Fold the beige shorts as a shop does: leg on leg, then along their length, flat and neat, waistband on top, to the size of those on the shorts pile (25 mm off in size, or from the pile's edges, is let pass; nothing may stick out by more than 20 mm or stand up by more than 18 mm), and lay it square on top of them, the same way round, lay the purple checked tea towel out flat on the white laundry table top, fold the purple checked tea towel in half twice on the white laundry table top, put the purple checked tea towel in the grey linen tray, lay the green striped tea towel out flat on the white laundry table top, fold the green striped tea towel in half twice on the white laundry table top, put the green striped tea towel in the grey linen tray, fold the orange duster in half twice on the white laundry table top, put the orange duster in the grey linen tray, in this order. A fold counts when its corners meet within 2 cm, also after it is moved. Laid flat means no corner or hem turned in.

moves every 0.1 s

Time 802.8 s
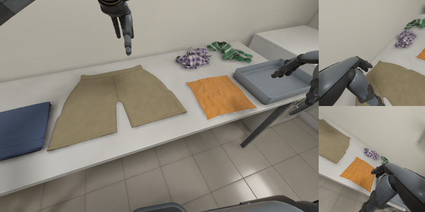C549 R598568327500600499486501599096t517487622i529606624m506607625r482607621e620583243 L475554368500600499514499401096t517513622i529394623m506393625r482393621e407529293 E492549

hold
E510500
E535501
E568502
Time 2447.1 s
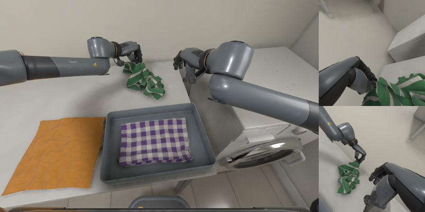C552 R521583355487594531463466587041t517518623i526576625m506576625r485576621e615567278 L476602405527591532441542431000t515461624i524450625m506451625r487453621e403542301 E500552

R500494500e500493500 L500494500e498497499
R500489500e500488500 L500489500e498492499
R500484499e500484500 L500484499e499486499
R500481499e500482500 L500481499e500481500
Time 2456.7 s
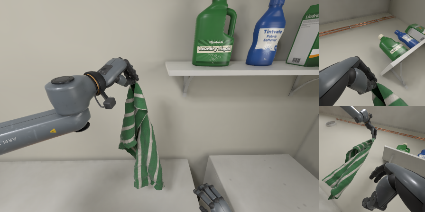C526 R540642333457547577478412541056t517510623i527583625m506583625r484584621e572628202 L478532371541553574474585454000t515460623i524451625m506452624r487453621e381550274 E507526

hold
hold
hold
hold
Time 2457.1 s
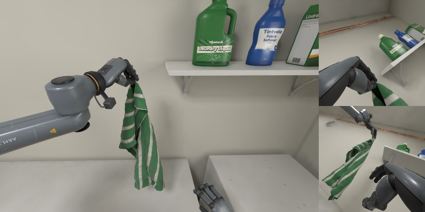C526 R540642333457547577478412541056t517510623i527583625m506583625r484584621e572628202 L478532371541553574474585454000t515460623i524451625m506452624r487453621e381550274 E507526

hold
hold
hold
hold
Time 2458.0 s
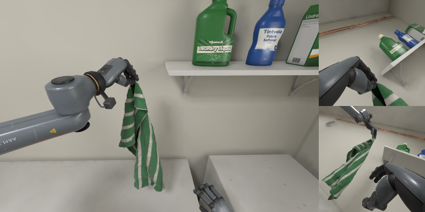C526 R540642333457547577478412541056t517510623i527583625m506583625r484584621e572628202 L478532371541553574474585454000t515460623i524451625m506452624r487453621e381550274 E507526

hold
hold
hold
hold
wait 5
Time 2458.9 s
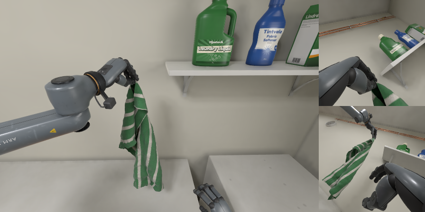C526 R540642333457547577478412541056t517510623i527583625m506583625r484584621e572628202 L478532371541553574474585454000t515460623i524451625m506452624r487453621e381550274 E507526

hold
hold
hold
hold
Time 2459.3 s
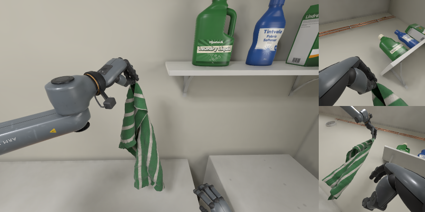C526 R540642333457547577478412541056t517510623i527583625m506583625r484584621e572628202 L478532371541553574474585454000t515460623i524451625m506452624r487453621e381550274 E507526

hold
hold
hold
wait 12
R500501501499500503500
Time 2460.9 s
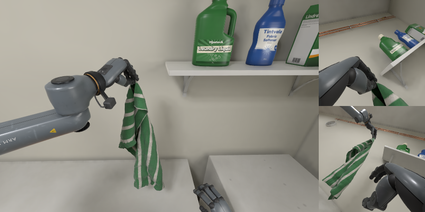C526 R540642333457547577478412541056t517510623i527583625m506583625r484584621e572628202 L478532371541553574474585454000t515460623i524451625m506452624r487453621e381550274 E507526

R500502503497501506500
R501503505495502509500
R501504507494502512500
R500505508493502514500
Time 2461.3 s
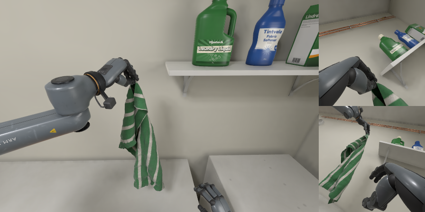C526 R540644335451545575493413548056t517510623i527583625m506583625r484584621e570629203 L478532371541553574474585453000t515460623i524451625m506452624r487453621e381550275 E507526

R500505509493503514500
R501506510493503513500
R501507511494502513500
R500508512494502514500
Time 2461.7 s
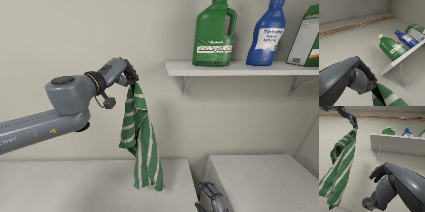C526 R540647340445542572513419557056t517510623i527583625m506583625r484584621e567630207 L478532371541553574474585454000t515460623i524451625m506452624r487453621e381550275 E507526

R500508513493503514500
R501509514493503513500
R501510514493503513500
R500510514493503514500
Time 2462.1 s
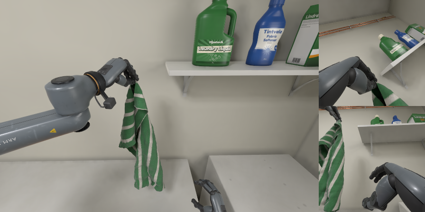C526 R540651346439537570532430564056t517510623i527583625m506583625r484584621e563632212 L478532371541553574474585453000t515460623i524451625m506452624r487453621e381550274 E507526

R500510515493503513500
R501510516493502513500
R501511516494502514500
R500512516493501513500
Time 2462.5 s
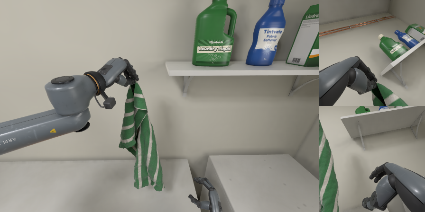C526 R539655353434530569547445569056t517510623i527583625m506583625r484584621e561633219 L478532371541553574474585453000t515460623i524451625m506452624r487453621e381550274 E507526

R499512518493498513500
R498513520493496513500
R497514521493496513500
R496516523493496512500
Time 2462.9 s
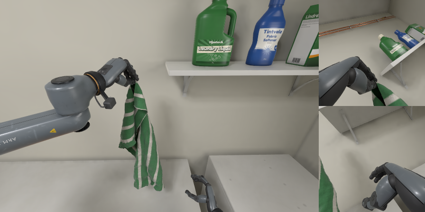C526 R538661362425523562552463577056t517510623i527583625m506583625r484584621e564633229 L478532371541553574474585453000t515460623i524451625m506452624r487453621e381550274 E507526

R494517524493496512500
R493516523493497512500
R494514520494498510500
R496510515496498507500
